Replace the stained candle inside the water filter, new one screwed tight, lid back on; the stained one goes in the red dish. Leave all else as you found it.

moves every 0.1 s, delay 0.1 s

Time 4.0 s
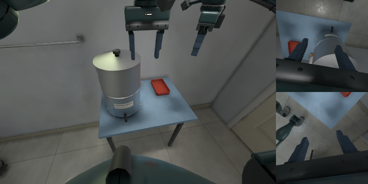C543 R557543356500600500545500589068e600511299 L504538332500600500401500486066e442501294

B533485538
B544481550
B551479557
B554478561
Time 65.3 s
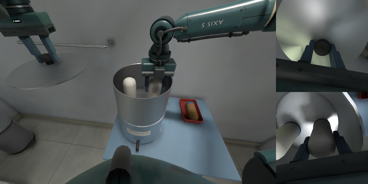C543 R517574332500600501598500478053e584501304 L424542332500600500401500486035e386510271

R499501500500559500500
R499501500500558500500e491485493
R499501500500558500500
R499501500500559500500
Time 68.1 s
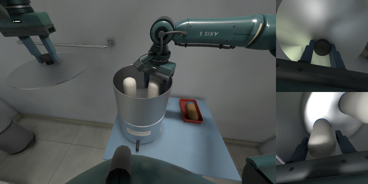C543 R517574332500600500415500552064e588516309 L424542332500600500401500486035e386510271

R500500500500444500500
R500500500500444500500e500507502
R500500500500450500500
R500500499500460500500
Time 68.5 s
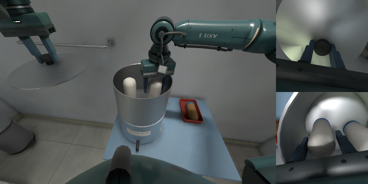C543 R517574332500600500404500472064e588519310 L424542332500600500401500486035e386510271

R500500500500473500482
R500500500500486500500
hold
hold
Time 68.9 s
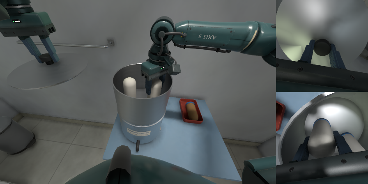C543 R517574332501600500419501442053e588521311 L424542332500600500401500486035e386510271

hold
hold
R500500499500524500504e500494498
R500500499500549500500
R500500499500558500500
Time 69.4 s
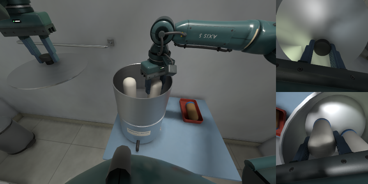C543 R517574332500600500403501474053e588519310 L424542332500600500401500486035e386510271

R500500499500558500500
R499500499500559500500e499489497
R499500499500558500500
R499500499500559500500
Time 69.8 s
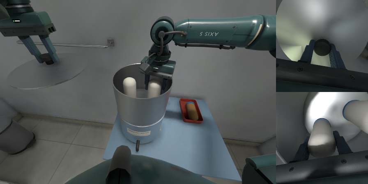C543 R517574332500600500418500557053e588516309 L424542332500600500401500486035e386510271

R499500499500559500500
R499500500500559500500e498490497
R499500500500559500500
R499500500500558500500
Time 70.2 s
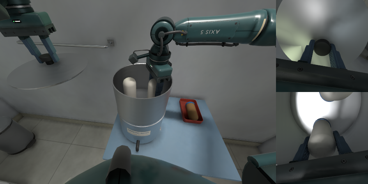C543 R517574332500600500481500598053e587513308 L424542332500600500401500486035e386510271

R499500500500559500500e498489496
R499500500500559500500
R499500500500558500500
R499500500500558500500e495488496
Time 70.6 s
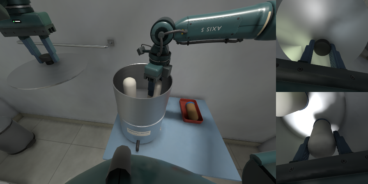C543 R517574332500600501571500570053e586508306 L424542332500600500401500486035e386510271

R499500500500559500500
R499500500499558500500
R499500500499559500500
R499500500500559500500e493485494
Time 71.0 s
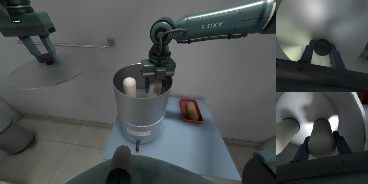C543 R517574332500600500600500490053e585503304 L424542332500600500401500486035e386510271

R499500500500560500500
R499500500500559500500
R499500500500559500500
R499500500500559500500
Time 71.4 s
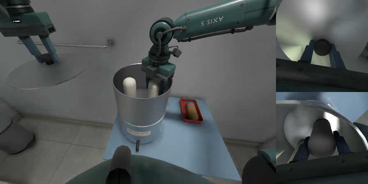C543 R517574332500600500555500416053e582497302 L424542332500600500401500486035e386510271

R500500500500554500511e490485492
R500500500500533500500
R500500500500506500500
R500500500500477500500
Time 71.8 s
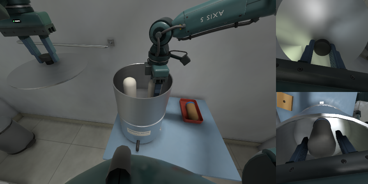C543 R517574332500600500509500400064e579493300 L424542332500600500401500486035e386510271

R500500500500456500500
R500500500500446500500
R501500500500444500500
R501500500500445500500e506512506
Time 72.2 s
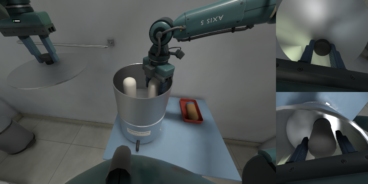C543 R517574332500600500566500425064e582497302 L424541332500600500401500486035e386510271

R500500500500444500500
R500500500500444500500
R500500500500444500500e503511505
R500500500500444500500
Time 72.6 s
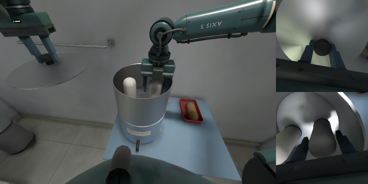C543 R517574332500600500600500499064e584503305 L424542332500600500401500486035e386510271

R500500500500444500500
R500500500500445501500e504510503
R500500500500444501500
R500500499500444500500
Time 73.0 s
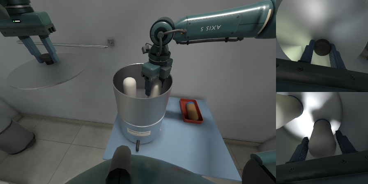C543 R517574332500600500560500580064e586509307 L424541332500600500401500486035e386510271

R501500500500445500500e501509504
R500500500500445500500
R500500500500444500500
R500500500500443500500e502507502
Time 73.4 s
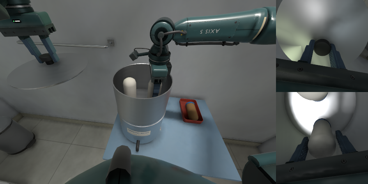C543 R517574332500600500491500600064e587512308 L424542332500600500401500486035e386510271

R500500500500444500500
R500499499500445501500
R500500500500445500500
R500500500500443500500e501506502
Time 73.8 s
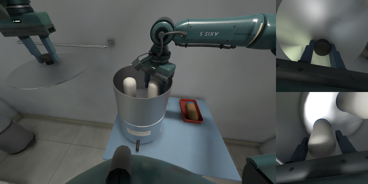C543 R517574332500600500414500552064e588517309 L424542332500600500401500486035e386510271

R500500500500444500500
R501500500500445500500
R500501500500447500500e500507502
R500500500500454500500
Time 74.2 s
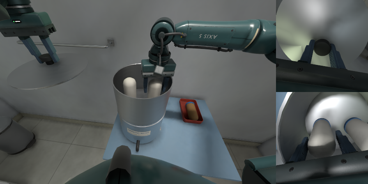C543 R517575332500600500402500482064e588519310 L424542332500600500401500486035e386510271

R500499499500466500482
R500500500500480500500
R500501500500492500500
R500500500
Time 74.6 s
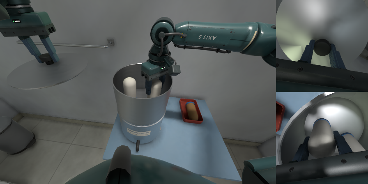C543 R517574332500600500418500442053e588521311 L424542332500600500401500486035e386510271

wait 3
R500500500500500500504
hold
hold
R500500500500525500500
R500500500500549500500e499492498
R500500500500558500500
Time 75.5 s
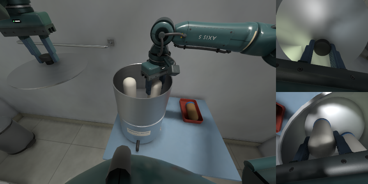C543 R517574332500600500407500463053e588520310 L424542332500600500401500486035e386510271

R500500500500559500500
R500500500500559500500e498491498
R499500500500559500500
R499500500500559500500
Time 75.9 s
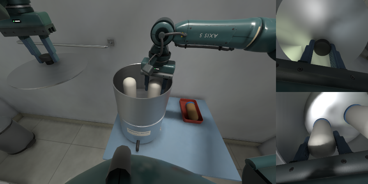C543 R517575332500600500408500538053e588517309 L424542332500600500401500486035e386510271

R499500500500558500500e498491497
R499500500500559500500
R499500500500558500500
R499500500499559500500e497489497
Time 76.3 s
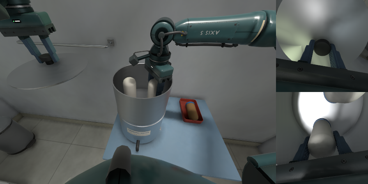C543 R517574332500600501481499598053e587513308 L424541332500600500401500486035e386510271

R499500500499559500500
R499500500499559500500
R499500500499559500500
R499500500499559500500e496488496
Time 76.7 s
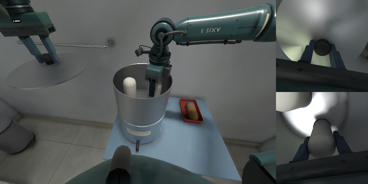C543 R517575332500600501564499577053e586508307 L424541332500600500401500486035e386510271

R499500500499559500500
R499500500499560500500
R499500500499559500500
R499500500500558500500e494487495
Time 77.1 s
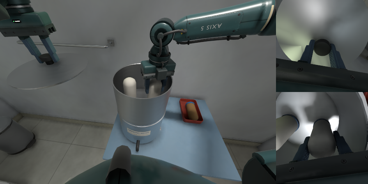C543 R517575332500600501600500500053e585503305 L424542332500600500401500486035e386510271

R499500500500559500500
R499500500500558500500
R499500500500559500500e492485493
R499500500500558500500
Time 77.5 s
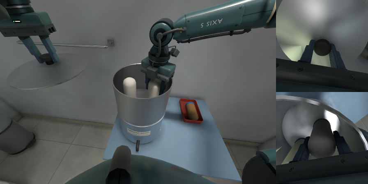C543 R517575332500600500564500423053e582498302 L424542332500600500401500486035e386510271

R499500500500555500510
R499500500500533500500
R500500500500507500500
R501500500500478500500
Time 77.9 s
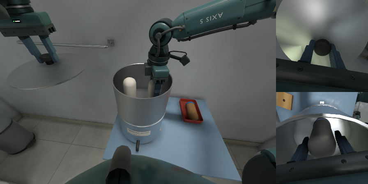C543 R517575332500600500508500400063e580494300 L424542332500600500401500486035e386510271

R501500500500456500500
R500500500500445500500e507512506
R500500500500444500500
R500500500500444500500
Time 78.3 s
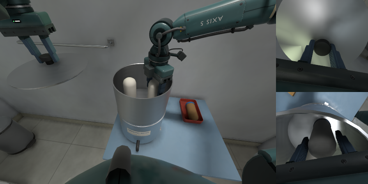C543 R517575332500600500566500425063e583499303 L424542332500600500401500486035e386510271

R500500500500444500500
R500500500500444500500e505511505
R500500499500444500500
R500500499500444500500
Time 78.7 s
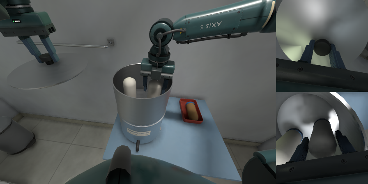C543 R517575332500600500600500498063e585505305 L424542332500600500401500486035e386510271

R501501500500444500500e504510503
R500500500500445500500
R500499500500445500500
R500500500500445501500
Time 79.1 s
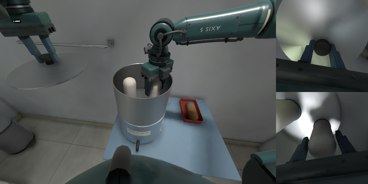C543 R517575332501600500568499573063e586509307 L424542332500600500401500486035e386510271

R501501500500445501500e503509503
R500500500500444500500
R500500500500443500500
R500500500500444500500e501509503
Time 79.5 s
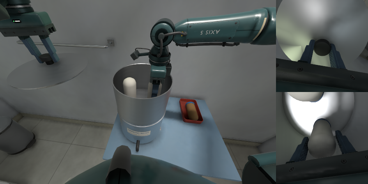C543 R517575332500600500491500600063e588514309 L424542332500600500401500486035e386510271

R500500500500445500500
R500500500500445500500e501506502
R501500500500444500500
R500500499500444500500
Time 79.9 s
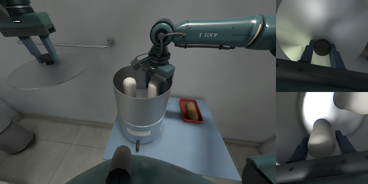C543 R517575332500600500420500561063e588517309 L424542332500600500401500486035e386510271

R500500499500444500500e500507502
R500500500500444500500
R500500500500447500500
R500500500500455500500e501504501
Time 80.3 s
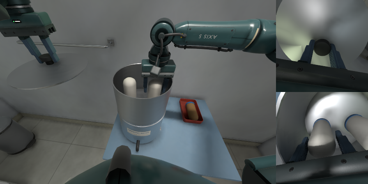C543 R517575332500600500400500492063e588520310 L424542332500600500401500486035e386510271

R500500500500466500483
R500500500500480500500
R500500500500491500500
hold
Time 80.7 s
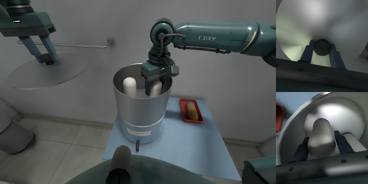C543 R517575332501600500418501443053e588521311 L424542332500600500401500486035e386510271

hold
hold
R500500500500500500504
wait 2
R500500500500524500500
R500500500500548500500e500493498
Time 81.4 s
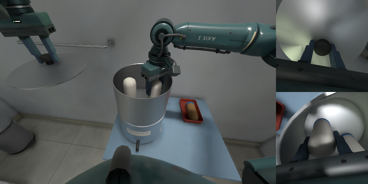C543 R517575332501600500412501453053e588521311 L424542332500600500401500486035e386510271

R500500500500556500500
R499500500500556500500
R499500500500557500500
R499500500500557500500e499490497
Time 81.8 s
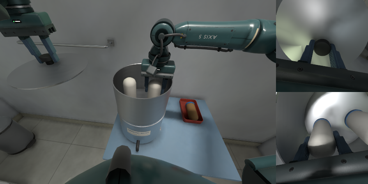C543 R517575332500600500406500535053e588518310 L424542332500600500401500486035e386510271

R500500500500557500500
R500500500500556500500
R499500500500556500500
R499500500500557500500e497489497
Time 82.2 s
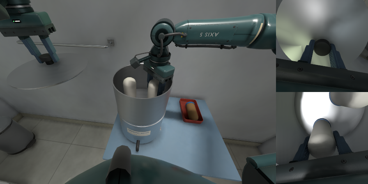C543 R517575332500600500464500593053e588515309 L424542332500600500401500486035e386510271

R499500500500558500500
R499500500500557500500
R499500500500556500500
R499500500499557500500e496489497
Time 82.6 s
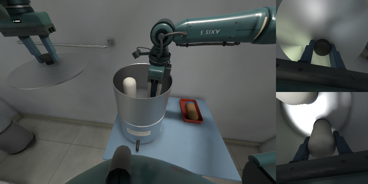C543 R517575332500600501547499588053e587511307 L424542332500600500401500486035e386510271

R499500500499557500500
R499500500499557500500
R499500500499557500500
R499500500499556500500e495488496
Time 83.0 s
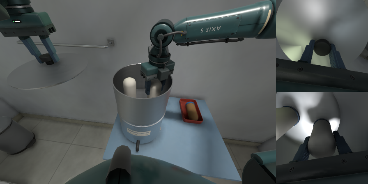C543 R517575332500600501597500523053e586506306 L424542332500600500401500486035e386510271

R499500500499552500500
R499500500500545500500
R499500500500539500500
R499500500500533500500
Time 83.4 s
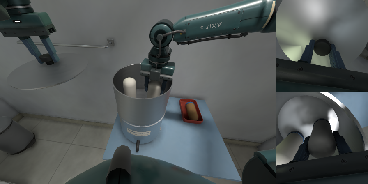C543 R517576332500600501592500462053e584503304 L424542332500600500401500486035e386510271

R499500500500528500500
R499500500500524500500
R499500500500521500500
R499500500500518500500
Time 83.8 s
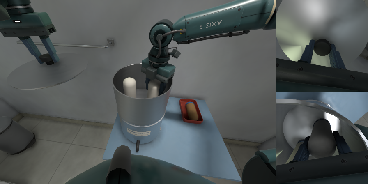C543 R517576332500600501570500429053e583500303 L424542332500600500401500486035e386510271

R499500500500512500500e497495497
hold
R500500500500503500500
hold
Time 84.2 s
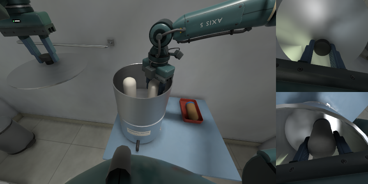C543 R517575332500600501563500423053e582499303 L424541332500600500401500486035e386510271

R500500501500502500510
hold
hold
hold
R500498499 L502499500
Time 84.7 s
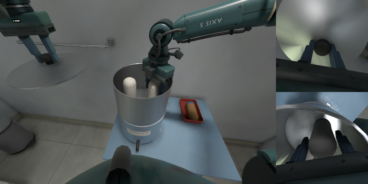C543 R517575332500600501562500422063e582499303 L424541332500600500401500486035e386510271

R500488499 L513499500
R500476499 L526499500
R500465500 L539500500
R501457500 L547500500
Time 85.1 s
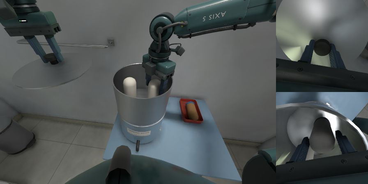C543 R517570332501600501562500422063e583497301 L429541332500600500401500486035e389509273

R504453500499499500500 L552500500e527489519
R510454499499496500500 L554500500e530488519
R524466499500490500500 L554500501500500500500e533490519
R538480500500485500500 L554500501e535493519
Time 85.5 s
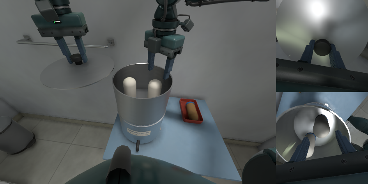C543 R520549332500600500565500424063e587492295 L454542333500600500401500486035e403505283

R545490501500483500500 L555500501e538494518
R546495501500483500500 L555500500e540494516
R546497500500483500500 L554500500e542495515
R545497500500483500500 L552500501e543497513
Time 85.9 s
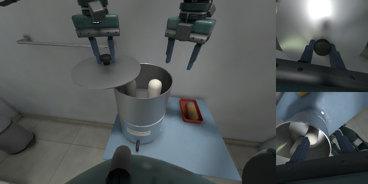C543 R539545332500600500582500443063e602498289 L477542333499600500401499486035e420502291

R545497501500482500500 L550500501e543498510
R544497501500483500500 L545502500499500500500e540500507
R540496500501485499500 L534507500e530503505
R535497500501487499500 L522512500e517505503
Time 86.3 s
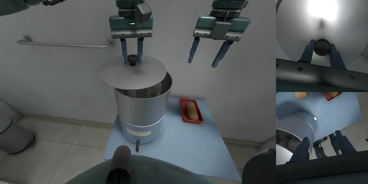C543 R558544332500600500594500465063e613506282 L498544334499600499401499486035e437503294

R527498500500489500500 L510514500
R519498500500492500500 L503514500
R510499500500496499500 L499512500
L499509500
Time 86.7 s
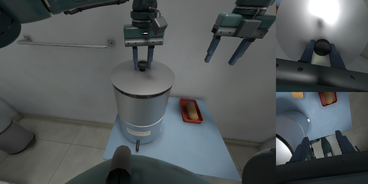C543 R569543332500600500598500479063e617509279 L502550334499600500401499486035e438505296

L500508500
L500507500
L500504500
hold
